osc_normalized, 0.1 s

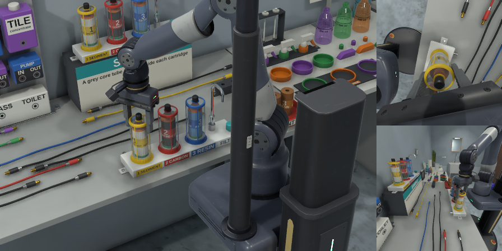R 340 216 944, 0 1 -100, 85 52 0, 57. Base. Camera -965 821 1949, 70 -41 -58, -52 -86 -2

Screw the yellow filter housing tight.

[0.000, -0.001, 0.000, 0.013, -0.004, -0.213, 0.14, 0.000, 0.000, 0.000]
